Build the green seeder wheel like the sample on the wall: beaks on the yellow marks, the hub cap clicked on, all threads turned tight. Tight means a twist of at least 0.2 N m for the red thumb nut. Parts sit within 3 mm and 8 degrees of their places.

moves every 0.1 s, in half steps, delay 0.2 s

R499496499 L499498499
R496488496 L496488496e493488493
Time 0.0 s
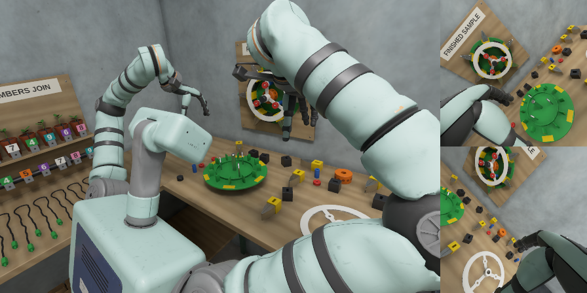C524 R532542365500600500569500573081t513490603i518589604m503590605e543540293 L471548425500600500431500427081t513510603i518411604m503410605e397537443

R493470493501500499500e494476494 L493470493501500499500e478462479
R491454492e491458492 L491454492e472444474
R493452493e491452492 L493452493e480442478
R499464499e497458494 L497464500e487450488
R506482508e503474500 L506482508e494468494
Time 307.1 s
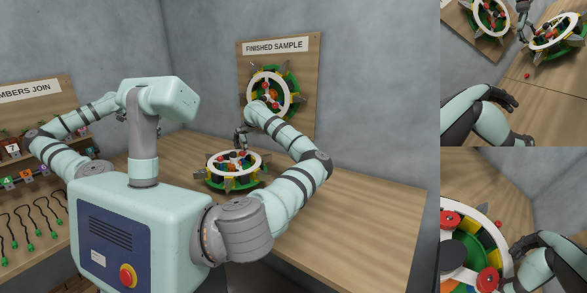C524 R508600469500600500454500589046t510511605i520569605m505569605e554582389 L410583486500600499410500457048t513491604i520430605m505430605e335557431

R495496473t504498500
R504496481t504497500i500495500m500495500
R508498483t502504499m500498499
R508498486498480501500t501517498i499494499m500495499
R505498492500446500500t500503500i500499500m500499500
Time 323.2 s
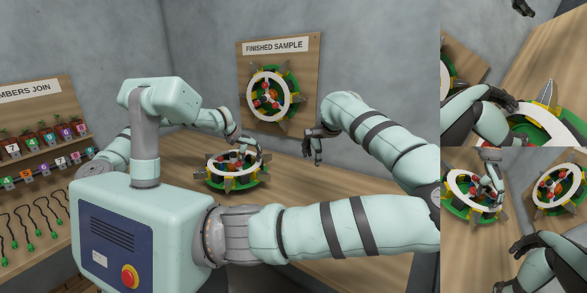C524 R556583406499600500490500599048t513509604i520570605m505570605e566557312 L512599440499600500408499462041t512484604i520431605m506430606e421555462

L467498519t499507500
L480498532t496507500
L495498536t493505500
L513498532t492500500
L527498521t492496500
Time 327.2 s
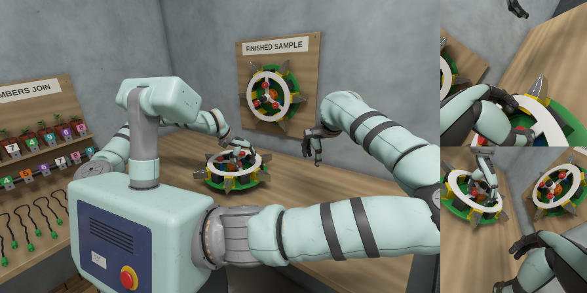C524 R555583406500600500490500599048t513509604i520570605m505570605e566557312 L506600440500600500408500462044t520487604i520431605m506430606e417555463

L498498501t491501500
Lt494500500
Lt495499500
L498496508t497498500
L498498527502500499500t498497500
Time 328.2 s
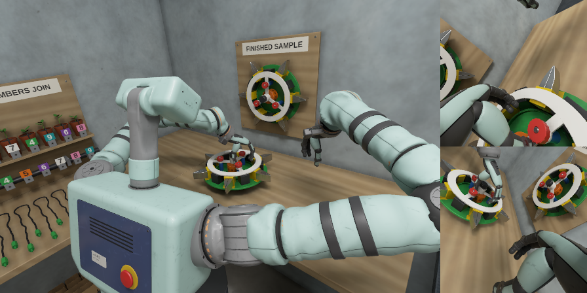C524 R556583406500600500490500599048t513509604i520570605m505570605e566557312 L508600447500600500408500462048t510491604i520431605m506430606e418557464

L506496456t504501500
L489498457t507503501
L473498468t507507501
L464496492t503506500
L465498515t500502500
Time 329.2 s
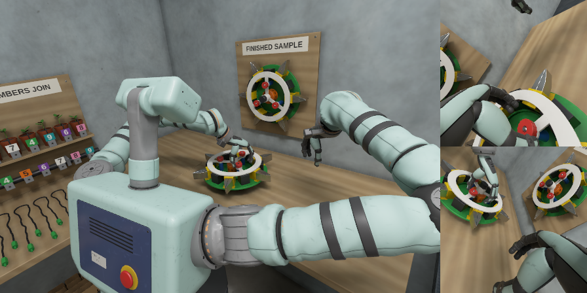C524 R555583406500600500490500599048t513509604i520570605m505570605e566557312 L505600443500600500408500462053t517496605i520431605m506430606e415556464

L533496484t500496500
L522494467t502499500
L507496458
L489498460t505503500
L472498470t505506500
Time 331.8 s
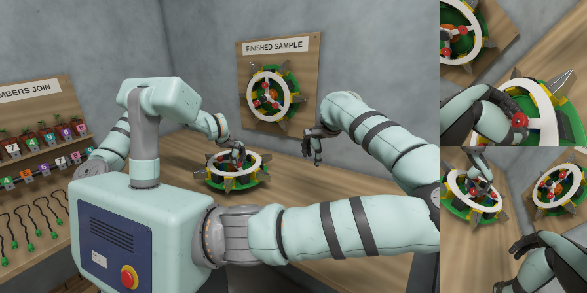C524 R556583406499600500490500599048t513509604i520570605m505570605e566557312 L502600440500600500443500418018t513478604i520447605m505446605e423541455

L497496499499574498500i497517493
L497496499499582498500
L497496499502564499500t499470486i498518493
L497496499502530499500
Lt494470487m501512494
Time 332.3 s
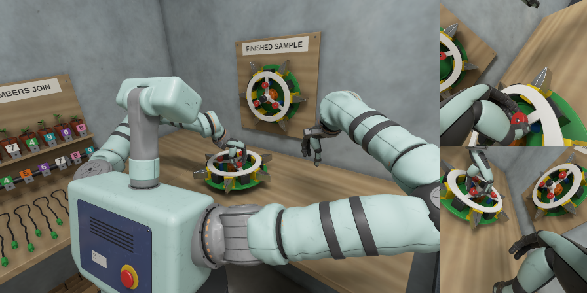C524 R555583406499600500490500599048t513509604i520570605m505570605e566557312 L502600440500600500411500455015t518476604i518447605m503449605e414553463

hold
hold
L498496497500532500500t493470486
L498496497500564500500
L498496497500574500500t491470486
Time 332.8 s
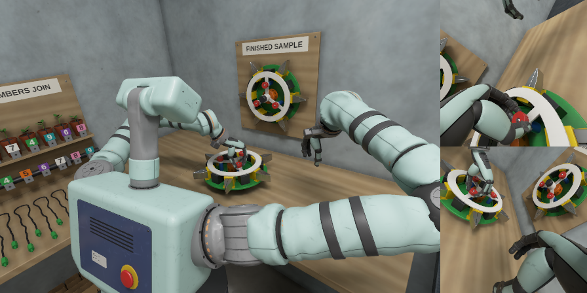C524 R556583406499600500490500599048t513509604i520570605m505570605e566557312 L502600440500600501406500467015t520476604i519447606m504449605e412556465

L498496497500574500500
L498496497500576500500
L498496497500570500500t489470486
L496496498501544497500
L496494498501518497500t484471486
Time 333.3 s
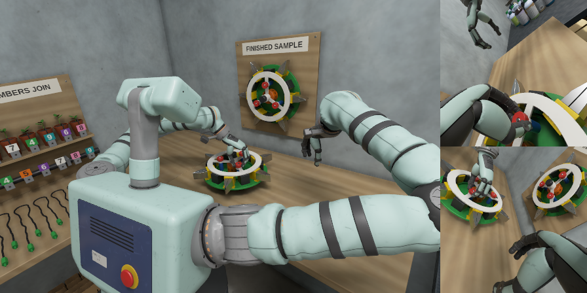C524 R556583406499600500490500599048t513509604i520570605m505570605e566557312 L502600440500600500407500536014t523475604i519446606m504451605e412570468

hold
hold
L498496497500498500500t488478491i499514495m501509495
L498496497500496500500t495493498i500505498m501503498
L496494498501498502500t500501500i499499500m500499500
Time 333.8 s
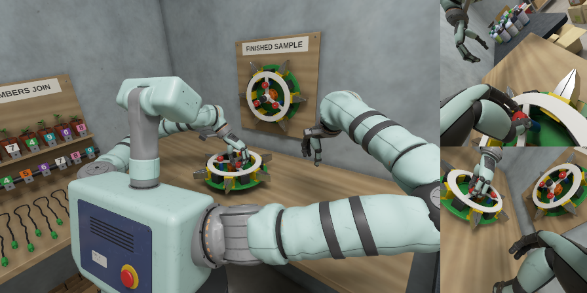C524 R556583406500600500490500599048t513509604i520570605m505570605e566557312 L502600440501600500412501548012t524473603i519447606m503451605e413572468

L496492498t500501500i499498500m500499500
L496480498500500500500t499501500i499498500m500498500
L494464499i499500500m500499500
L488454503500498500500t499503500i500497500m500497500
L479452508500494500500t495509501i500492500m501490500
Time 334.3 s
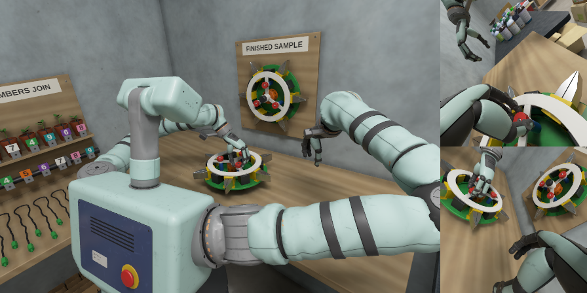C524 R556583406499600500490500599048t513509604i520570605m505570605e566557312 L502599440500600500411500545017t525476604i520444606m503448605e413570468

L461458517500488500500t492514501i500487499m501484500
L443466526500482500500t492517500i500484499m502481500
L424476536500476500500t494518500i501483500m502481500
L412486544500470500500t496519500i501483500m501482500
L406490545500468500500t498517499i500485499m501484500
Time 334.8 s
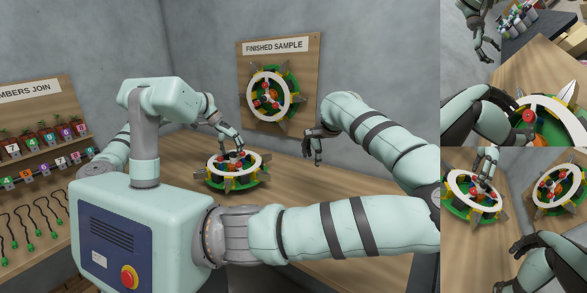C524 R556583406499600500490500599048t513509604i520570605m505570605e566557312 L492587445500600500406500535049t516491604i519429605m504430605e399562468

L406488545500470500500
L408490546499470503500t499504499
L408490546499468503500
L406490545500468500500
L406490545500470500500
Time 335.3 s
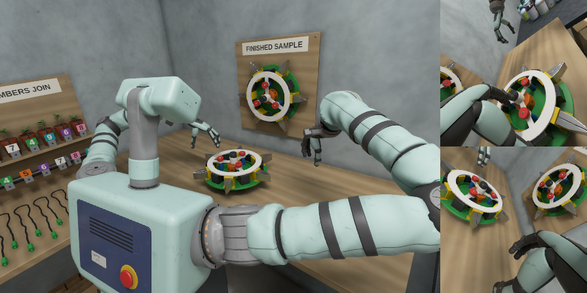C524 R555583406499600500490500599048t513509604i520570605m505570605e566557312 L469585456501600500400501509081t513510603i520411604m505411605e376561465

L410490545499470503500
L419490539499472503500
L440492528501480502500
L460494518501488502500
L480496510501494502500
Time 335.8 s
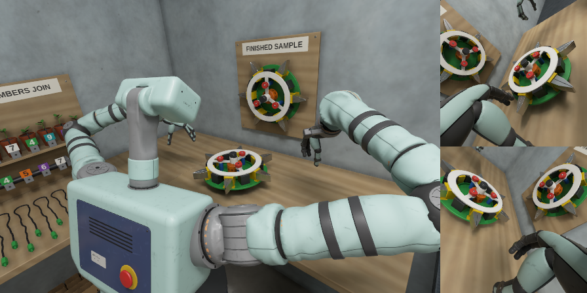C524 R555583406500600500490500599048t513509604i520570605m505570605e566557312 L445583468501600500402501480081t513510603i520411604m506411605e352558452

hold
L499498498
L498498497500500500500
hold
L499496498
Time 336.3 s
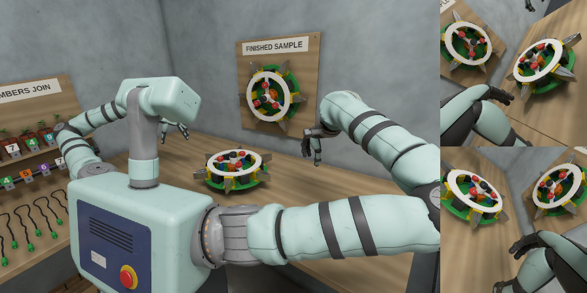C524 R555583406500600500490500599048t513509604i520570605m505570605e566557312 L440583471500600500403500474081t513510603i520411604m506411605e348558448

hold
hold
hold
hold
hold
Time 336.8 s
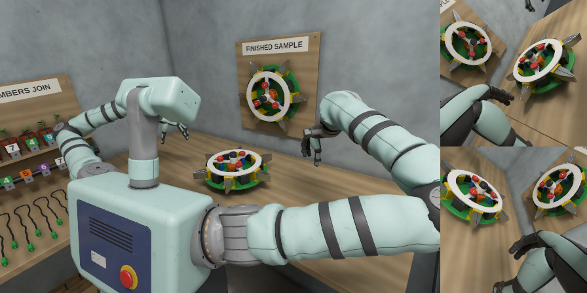C524 R555583406500600500490500599048t513509604i520570605m505570605e566557312 L440583471500600500403500474081t513510603i520411604m506411605e348558448

hold
hold
hold
hold
hold
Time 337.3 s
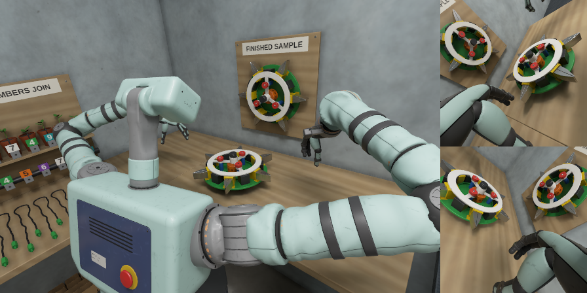C524 R555583406500600500490500599048t513509604i520570605m505570605e566557312 L440582471500600500403500474081t513510603i520411604m506411605e348558448

done
